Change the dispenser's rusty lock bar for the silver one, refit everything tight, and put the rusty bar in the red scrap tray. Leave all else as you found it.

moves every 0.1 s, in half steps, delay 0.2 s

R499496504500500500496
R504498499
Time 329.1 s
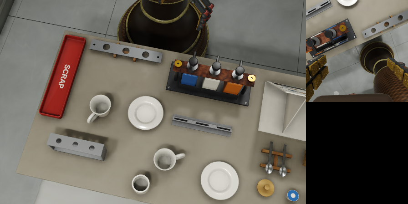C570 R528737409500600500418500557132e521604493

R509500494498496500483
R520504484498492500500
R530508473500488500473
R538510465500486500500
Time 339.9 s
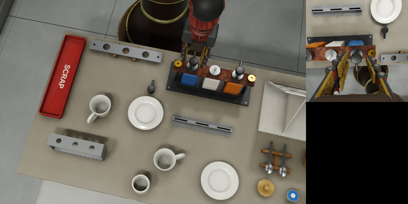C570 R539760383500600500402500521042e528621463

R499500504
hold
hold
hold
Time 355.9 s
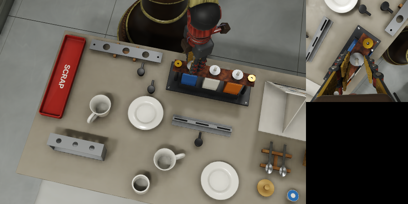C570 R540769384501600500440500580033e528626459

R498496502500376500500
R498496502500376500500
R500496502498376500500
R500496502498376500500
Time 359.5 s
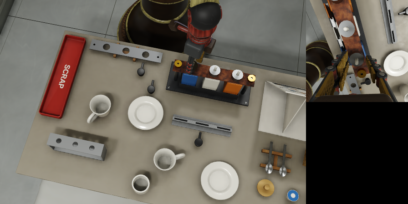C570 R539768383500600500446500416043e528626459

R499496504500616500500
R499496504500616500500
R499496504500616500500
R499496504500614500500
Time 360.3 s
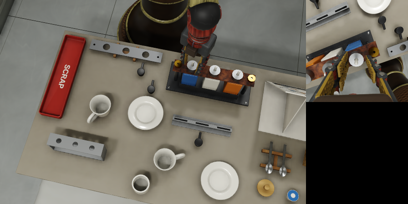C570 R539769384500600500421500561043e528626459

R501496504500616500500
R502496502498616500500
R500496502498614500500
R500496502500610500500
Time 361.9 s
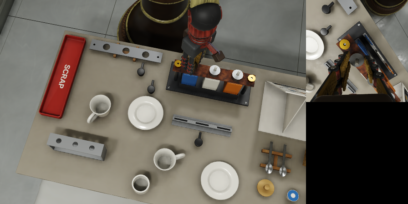C570 R540769384500600500574500568034e529626458

hold
R499496504498470500500
R499496504498438500500
R500496502500410500500
R500496502500394500500
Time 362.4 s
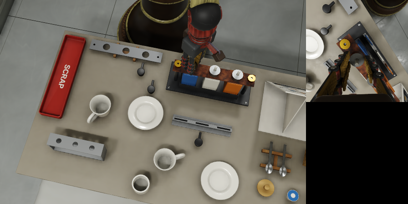C570 R540769384500600500569500573034e529626458

R500496502500386500500
R499496504500384500500
R499496504500384500500
R499496504500384500500
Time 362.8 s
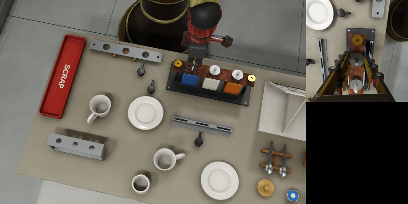C570 R540769384500600500504500600033e529626459

R499496504500386500500
R500496502500386500500
R500496502500384500500
R500496502500384502500
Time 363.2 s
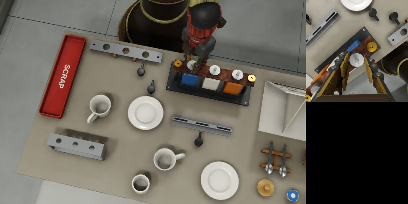C570 R540769384501600500422501563033e528625459

R500496502500384502500
R499496504500384500500
R499496504500384500500
R499496504500384502500
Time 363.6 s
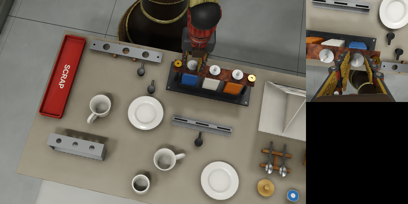C570 R540768383500600500400500495033e528626459

R500496502500384502500
R500496502500384502500
R500496502498384500500
R499496504498384500500
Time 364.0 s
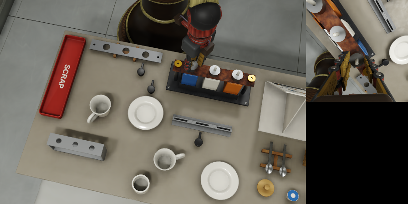C570 R540768383500600500436501423033e528626459

R499496504498386500500
R500496502498386502500
R500496502498384502500
R500496502498384500500
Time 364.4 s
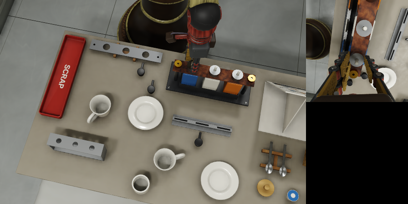C570 R540768384501600501514501401033e528626459

R500496502498384500500
R499496504498388500500
R499496504498410498500
R499496504498436498510
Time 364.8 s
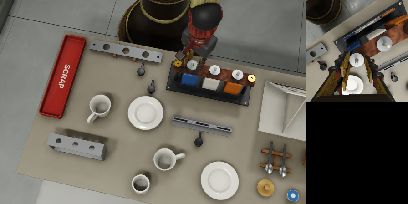C570 R540768383500600501583501444033e529626459

R499498504498466498500
hold
hold
hold
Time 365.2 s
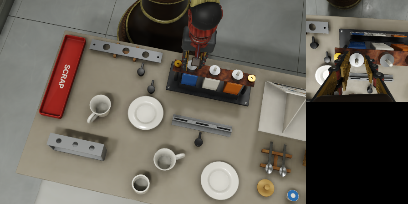C570 R540768384500600500599500489034e529626459

hold
R500494502500506500500
R500494502500530500500
R500496502500560500500
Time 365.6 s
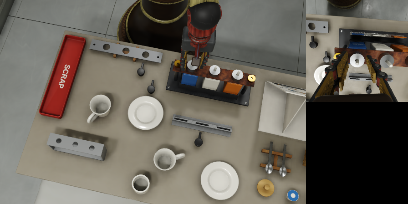C570 R540768384500600500599500489043e528626459

R500498502500588500500
R500498502500606500500
R500496502500614500500
R500496502500614500500
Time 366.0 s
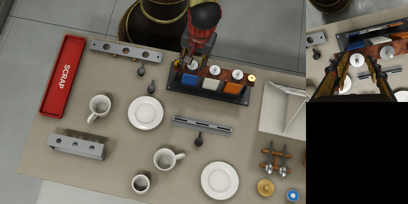C570 R540768384500600500588500453043e528626459

R500496502500614500500
R499496504500616500500
R499496504500616500500
R500496502500616500500
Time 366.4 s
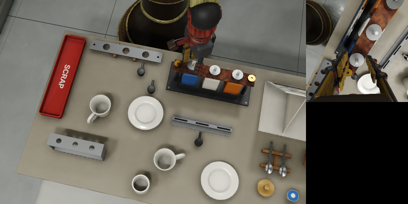C570 R540768383500600500526500404043e528626459

R498498502500616500500
R497498504500614500500
R499496504500614500500
R499496504500616500500
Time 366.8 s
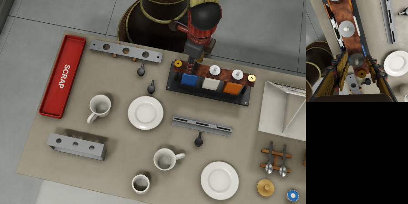C570 R540768383500600500446500416043e528626459

R499496504500616500500
R499496504500616500500
R499496504500616500500
R499496504500614500500
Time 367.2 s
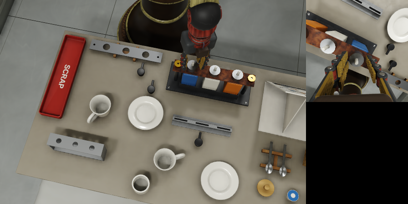C570 R539768384500600500400500493043e528626459

R499496504498614500500
R502496502498616500500
R501496504500616498500
R501498504500616498500
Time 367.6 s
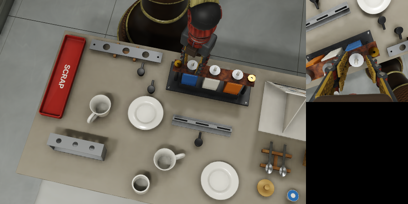C570 R539768384500600500421500561043e528626459

R500498502500616500500
R500496502500614500500
R500496502500614500500
R499496504500612500500
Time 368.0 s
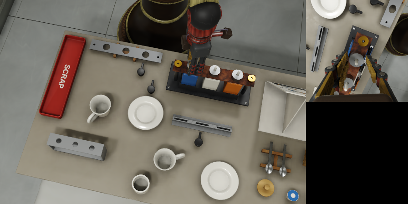C570 R540769384500600500492500600043e528626459

R501496504500590500500
R502496502498564500500
R500496502498534500500
Re504498480
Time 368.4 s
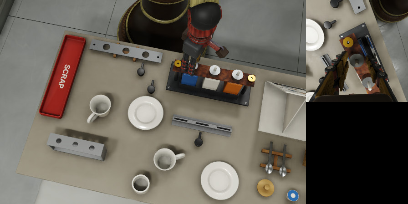C570 R540768384500600500563500578043e528626459

hold
R499498504500498500484
hold
R499496504500500500500
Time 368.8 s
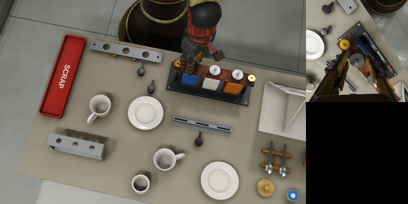C570 R540768384500600500574500567043e528625459

hold
hold
hold
hold
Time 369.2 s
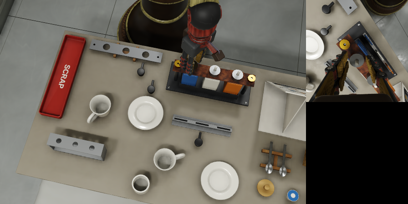C570 R540768384500600500574500568038e528625459

hold
hold
hold
hold
